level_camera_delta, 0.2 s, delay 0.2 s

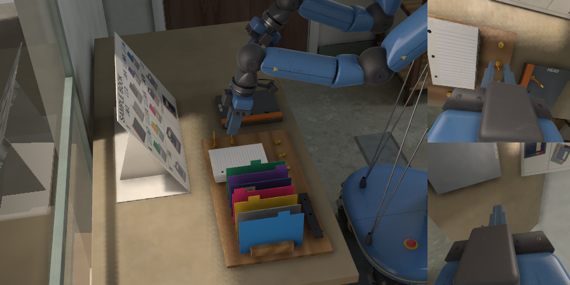R 45 999 1598, -63 77 -15, -76 -64 -11, 0. L 1 1040 1303, -25 97 -4, -14 0 99, 20. Base. Camera 1109, -3 64 77, 100 5 0

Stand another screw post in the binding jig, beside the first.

R500500500 L501517500500500500500 B500500500
